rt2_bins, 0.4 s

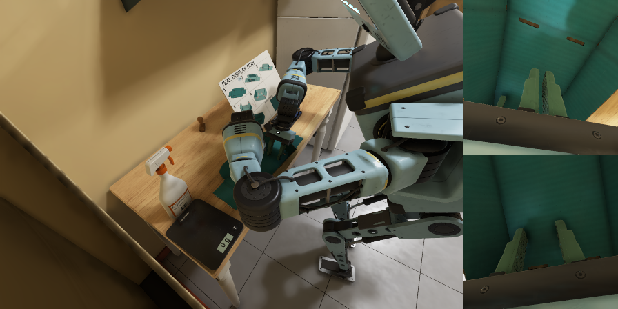R 414 51 18, 12 40 -91, 95 -30 0, 40. L 470 154 61, -6 -12 -99, 98 -21 -4, 7. Base. Camera 247 677 658, 37 -62 -69, -90 -41 -12

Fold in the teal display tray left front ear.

0 128 128 128 128 128 128 163 103 174 149 161 132 170 255 128 128 128
